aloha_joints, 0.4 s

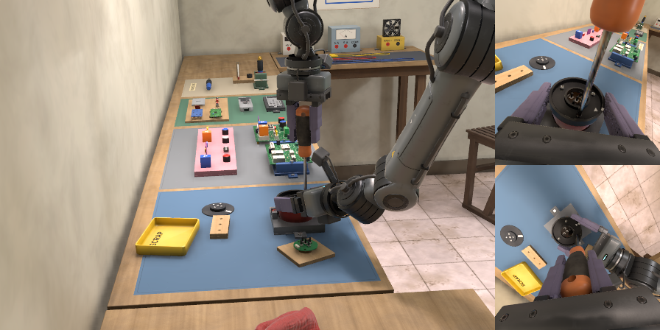R joints 69 2 -108 89 -70 -21 114, 331 47 200, -1 2 -100, -89 46 1, 33. L joints 21 28 -98 62 27 26 -138, 342 30 59, 42 -85 -32, -89 -45 0, 81. Torso joints 669. Base. Camera 506 1176 544, -5 -94 -33, -100 7 -4
[0.367, 0.493, -1.713, 1.084, 0.476, 0.446, -2.404, 0.86, 1.197, 0.031, -1.888, 1.560, -1.220, -0.362, 1.997, 0.35, 0.669, 0.000, 0.000, 0.000]

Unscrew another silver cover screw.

[0.367, 0.493, -1.712, 1.085, 0.477, 0.447, -2.403, 0.77, 1.304, -0.028, -2.031, 1.565, -1.109, -0.244, 1.096, 0.21, 0.669, 0.000, 0.000, 0.000]
